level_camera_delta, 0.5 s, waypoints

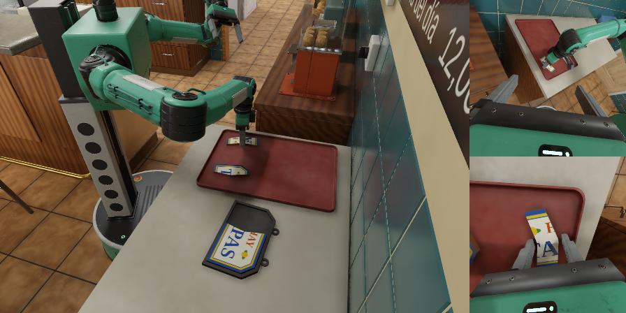R 22 678 921, 0 100 0, 4 0 100, 52. L -29 393 1185, 25 62 -74, -78 -32 -54, 110. Camera 702, -1 64 77, 100 1 0

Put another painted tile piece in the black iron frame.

R501501500500500500480 L500500500
